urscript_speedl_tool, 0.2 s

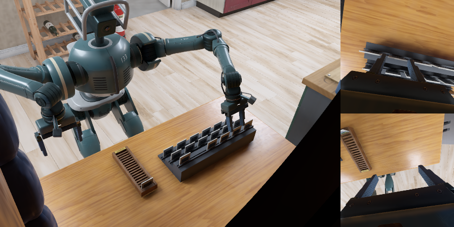R -336 767 703, 0 100 0, -82 0 -58, 110. L 313 886 943, 21 94 -28, -81 1 -58, 59. Base. Camera 1772, 2 66 75, 100 -3 0

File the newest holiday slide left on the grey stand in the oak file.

speedl(in_tool([0.000, 0.000, 0.000, 0.00, 0.00, 0.00]), a=5) # right
rq_move(0) # right
speedl(in_tool([-0.020, 0.003, 0.052, -0.02, -0.01, -0.01]), a=5) # left
rq_move(118) # left
set_base([0.000, 0.000, 0.00])
